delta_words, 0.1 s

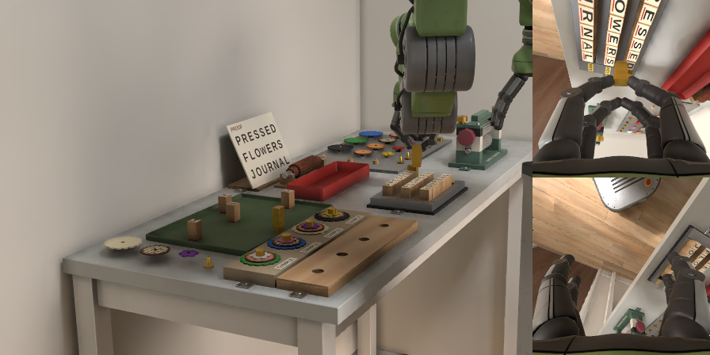R 516 321 1711, 0 100 0, -100 0 5, 126, tips 18 -74 147, 18 74 147, -18 74 147, -18 -74 147. L 314 383 1867, 9 94 32, -95 -1 30, 14, tips 18 14 146, 18 -16 146, -18 -5 146, -18 6 145. Base. Camera 497, -1 24 97, 100 3 0

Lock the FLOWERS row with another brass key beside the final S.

R right 0 L right 31 down 9 away 12 cw 11 close 14t500487494i500519492m500517491r500483491 B500500500
